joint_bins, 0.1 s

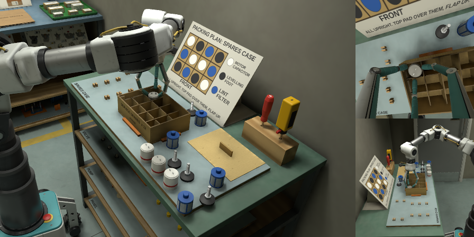R joints 114 34 -111 93 -75 72 -2, 568 -58 89, 8 11 -99, -55 -82 -13, 46, tips 0 -30 199, 25 15 199, -26 15 199. Torso joints 297. Base. Camera 111 -1102 764, 39 72 -57, 90 -44 7

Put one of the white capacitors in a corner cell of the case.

127 131 129 130 128 126 124 67 128 129 128 128 128 128 129 128 128 128 128 128 128
